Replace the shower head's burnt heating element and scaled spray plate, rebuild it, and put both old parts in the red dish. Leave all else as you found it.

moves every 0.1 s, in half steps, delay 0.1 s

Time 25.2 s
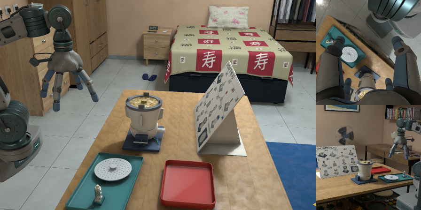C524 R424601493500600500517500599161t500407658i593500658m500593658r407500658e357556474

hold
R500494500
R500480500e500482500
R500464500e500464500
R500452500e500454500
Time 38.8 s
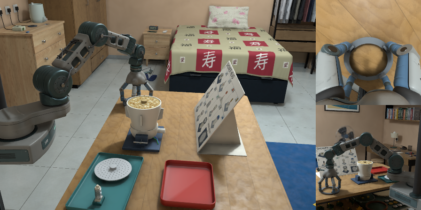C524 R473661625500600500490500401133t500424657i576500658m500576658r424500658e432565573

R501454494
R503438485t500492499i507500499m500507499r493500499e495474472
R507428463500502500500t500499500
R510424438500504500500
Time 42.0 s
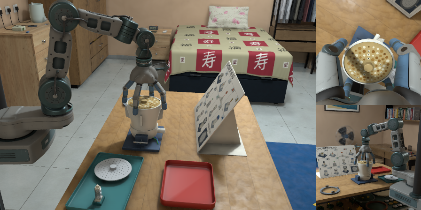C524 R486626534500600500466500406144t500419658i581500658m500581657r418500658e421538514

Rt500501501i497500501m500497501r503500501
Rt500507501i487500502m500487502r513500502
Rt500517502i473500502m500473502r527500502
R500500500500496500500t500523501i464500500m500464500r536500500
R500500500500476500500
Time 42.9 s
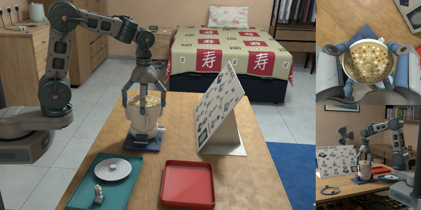C524 R486626534500600500516500401133t500424658i576500658m500576658r424500658e421538512

R500500500500390500500
R500500500500390500500
R500500500500392500500
R500500500500392500500
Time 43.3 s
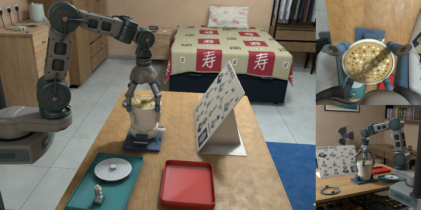C524 R486625534500600500583500444133t500424658i576500658m500576658r424500658e422538509

R500500500500392500500
R500500500500392500500
R500500500500392500500
R500500500500392500500
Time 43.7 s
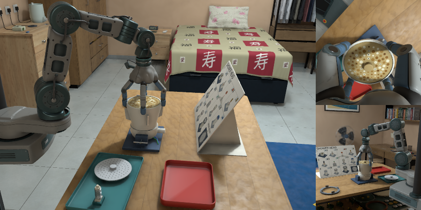C524 R486625534500600500598500520133t500424658i576500658m500576658r424500658e423539506

R500500500500392500500
R500500500500392500500
R500500500500394500500
R500500500500394500500
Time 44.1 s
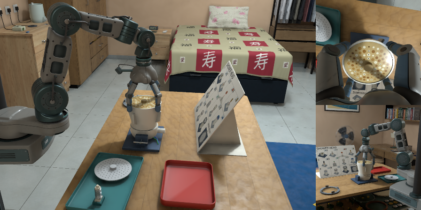C524 R486625534500600500554500584133t500424658i576500658m500576658r424500658e423539504

R500500500500392500500
R500500500500392500500
R500500500500392500500
R500500500500392498500
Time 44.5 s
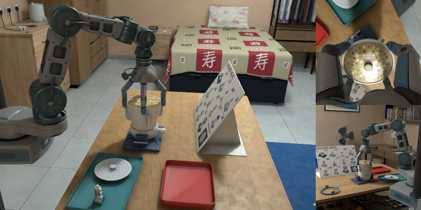C524 R486625534500600500477500597133t500424658i576500658m500576658r424500658e424540502

R500500500500396498500
R500500500500418500500
R500500500500444500500
R500500500500470500500
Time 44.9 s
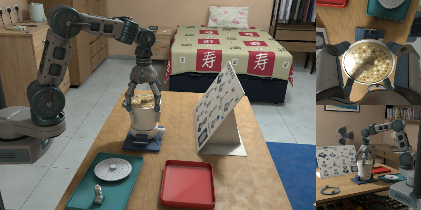C524 R486625534500600500425500567133t500424658i576500658m500576658r424500658e424540501

hold
hold
hold
R500500500500502500500t500511501i482500501m500483501r517500501
R500500500500504500500t500501500i501500500m500501500r501500500
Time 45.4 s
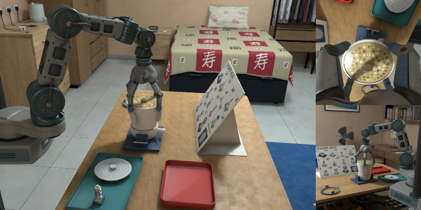C524 R486625534500600500422500563133t500424658i576500658m500576658r424500658e425540501

R500500500500506500500t500498500i502500500m500502500r498500500
R500500500500512500500t500496500i504500500m500504500r496500500
R498500500500530500500t500493500i507500500m500507500r493500500e499502494
R500500500500554500500t500493500i507500500m500507500r493500500
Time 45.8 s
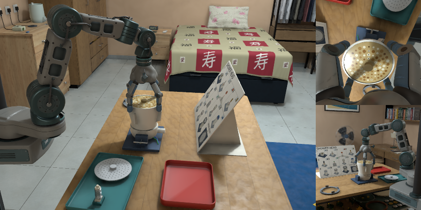C524 R486625534500600500427500569141t500420658i580500658m500580658r420500658e424541501

R500500498500580500500
R500500500500596500500r498500500
R500500502500604500500
R500500500500606500500
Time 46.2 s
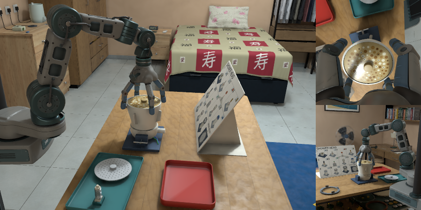C524 R486625534500600500479500598154t500414658i586500658m500586658r414500658e424540502

R500500500500608500500
R500500500500606500500
R500500500500606500500
R500500500500606500500
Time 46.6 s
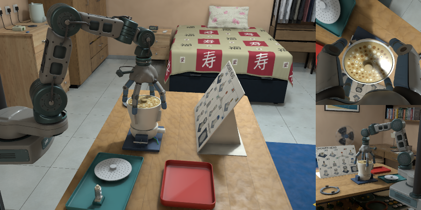C524 R486625534500600500555500584154t500414658i586500658m500586658r414500658e423539504

R500500500502606500500
R500500500502606500500
R500500500500606502500
R500500500500606502500
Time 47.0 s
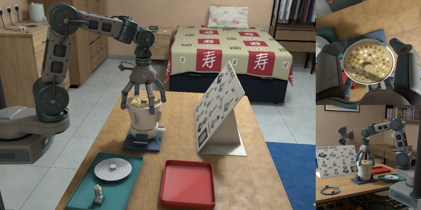C524 R486625534501600500598499520154t500414658i586500658m500586658r414500658e423539506

R500500500500606500500
R500500498500606500500e497498505
R500500500500606500500
R502500500500606500500
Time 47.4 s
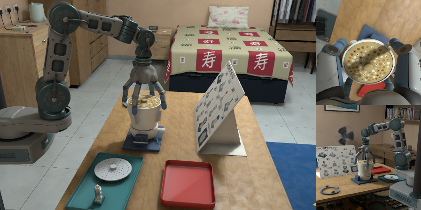C524 R486625534500600500584500445154t500414658i586500658m500586658r414500658e422538508

R500498500500608500500
R498500500500608500500
R500500498500606500500
R500500500500602500500
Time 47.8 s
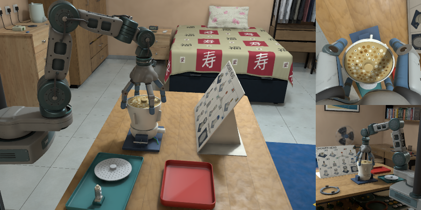C524 R486625534500600500520500402154t500414658i586500658m500586658r414500658e421538512

R500500500500582500500
R500500500500556498500
R500500500500528498500
R498500500500510500500
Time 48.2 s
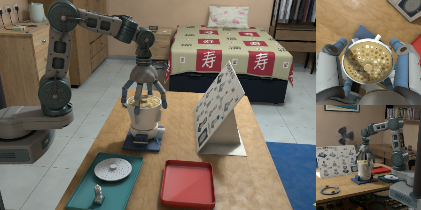C524 R486625534500600500467500406154t500414658i586500658m500586658r414500658e420538514

R500500500
hold
hold
Rt500511500i489500500m500489500r512500500
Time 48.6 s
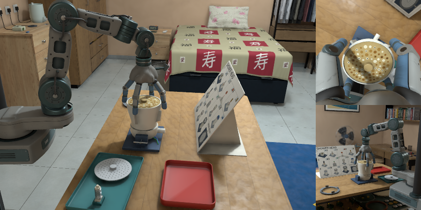C524 R486625534500600500465500406154t500414658i586500658m500586658r414500658e420538514

hold
Rt500510500i489500500m500489500r511500500
Rt500499500i499500500m500499500r502500500
Rt500508502i486500503m500486503r514500503
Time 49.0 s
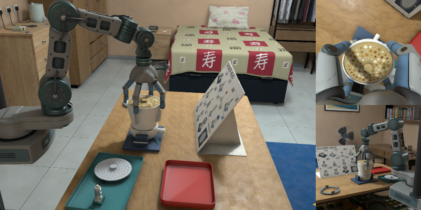C524 R486625534500600500466500406134t500423658i577500658m500576658r424500658e420538514

Rt500517502i473500502m500473502r528500502
Rt500522501i466500501m500467501r534500501
hold
R500500500500486500500
R500500500500464500500
R500500500500438500500
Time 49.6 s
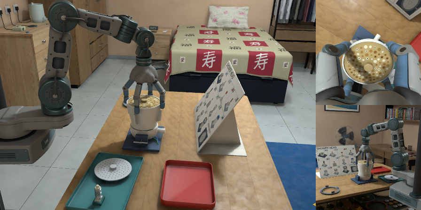C524 R486625534500600500477500403133t500424658i576500659m500576659r424500658e420538514

R500498500500412500500
R500498500500398500500
R500498500500392500500
R500498500500392500500e507502478
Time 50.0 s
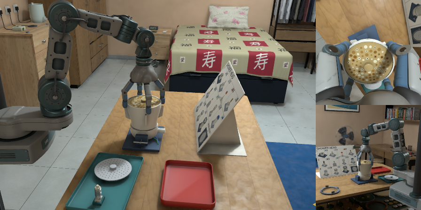C524 R486625534500600500545500411133t500425658i576500659m500576659r424500658e421538511

R500498500500392500500
R500500500500392500500
R500500500500392500500
R500498500500392500500
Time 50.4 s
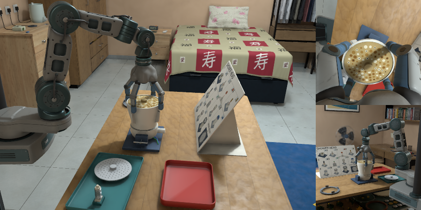C524 R486625534500600500596500471133t500424658i576500659m500576659r424500658e422539507

R500498500500392500500
R500498500500392500500
R500498500500392500500
R500498500500394500500
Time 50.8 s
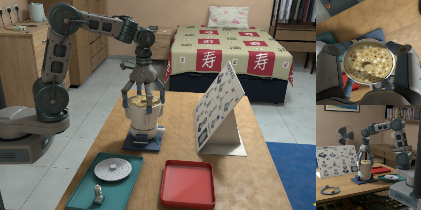C524 R486625534500600500588500548133t500424658i576500659m500576659r424500658e423539505

R500498500500394500500
R500498500500392500500
R500498500500392500500
R500498500500392498500
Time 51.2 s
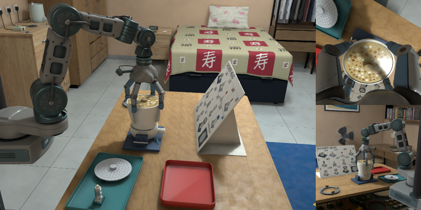C524 R486625534500600500527500596133t500424658i576500659m500576659r424500658e424540503

R500498500500392498500
R500498500500392500500
R500498500500392500500
R500498500500406498500
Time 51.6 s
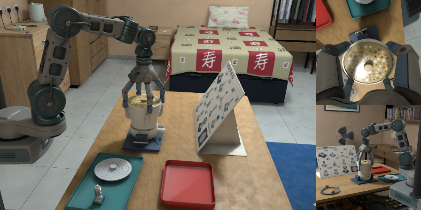C524 R486624534500600500449500586133t500424658i576500659m500576659r424500658e424540501

R498500500500430498500
R500500500500458500500
R500500500500482500500
hold
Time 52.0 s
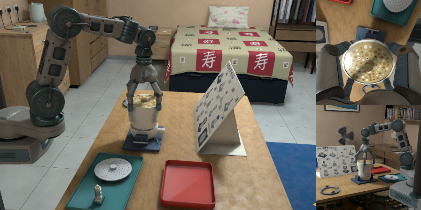C524 R486624534500600500422500563133t500424658i576500659m500576659r424500658e425541501

hold
R500500500500502500500t500515501i476499501m500476501r525499501
R500500500500504500500t500505501i492500501m500492501r508500501
R500500500500506500500t500499500i501500500m500501500r499500500
R500500500500512500500t500497500i503500500m500503500r497500500
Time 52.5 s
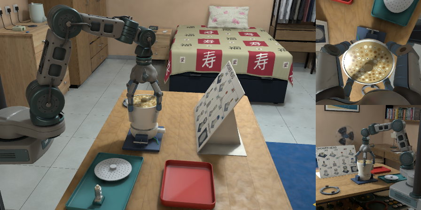C524 R486624534500600500423500564134t500424658i577500658m500577658r424500658e425541501

R500500500500530500500t500495500i505500500m500505500r495500500
R500500500500554500500t500492500i508500500m500508500r492500500
R500500500500580500500i506500500
R500498500500596500500i503500499m500503499
